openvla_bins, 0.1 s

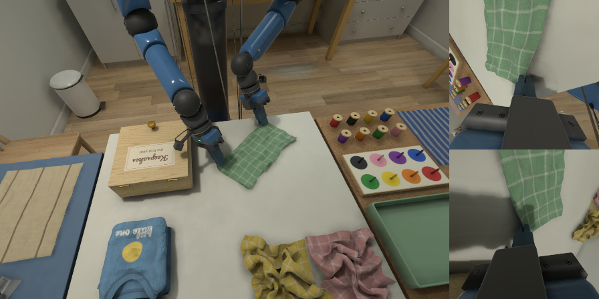R -14 40 698, 42 77 48, 61 16 -78, 2. L 147 -107 794, 41 78 48, -61 -16 78, 2. Base. Camera 609, -4 -58 -81

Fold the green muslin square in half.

128 128 128 128 128 128 38 128 128 128 128 128 128 38 128 128 128
